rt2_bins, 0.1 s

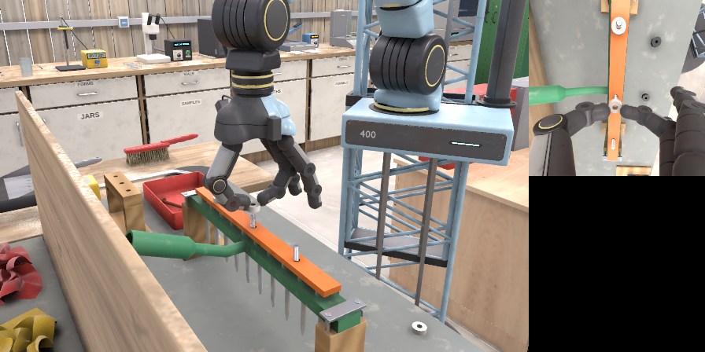R 597 -143 187, 0 0 -100, -82 57 0, 14, tips 0 -22 158, 30 97 176, 0 15 160, -30 94 176. Camera 1210 144 495, -85 -38 -36, -40 92 -1

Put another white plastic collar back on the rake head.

0 128 128 126 128 128 128 255 128 128 128 128 128 128 128 128 128 128 128 128
